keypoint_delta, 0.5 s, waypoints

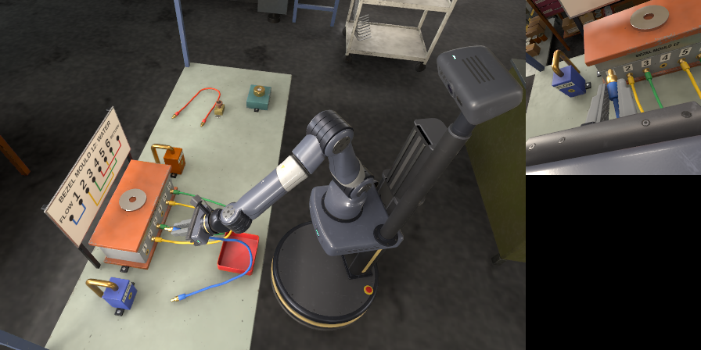R -227 915 488, -83 55 12, 14 0 99, 15. Base. Camera 1975, 3 79 61, 100 -4 0

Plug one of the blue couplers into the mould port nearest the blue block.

R448637487502500515498500486
